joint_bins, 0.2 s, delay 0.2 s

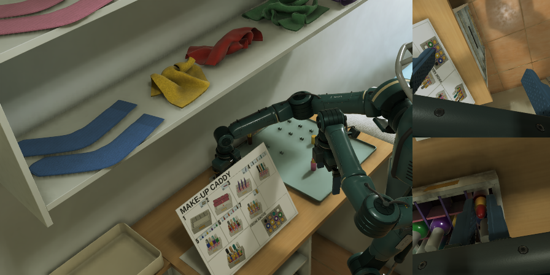R joints 76 38 -86 43 86 -79 60, 593 -399 67, 0 0 -100, 82 57 0, 15. L joints 101 9 -76 100 -76 104 -86, 351 -33 330, 0 0 -100, 0 100 0, 110. Torso joints 403. Base. Camera 799 1001 1362, -8 -79 -61, -98 19 -12

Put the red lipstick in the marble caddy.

128 128 128 128 128 128 128 0 128 128 128 128 128 128 128 255 128 128 128 128
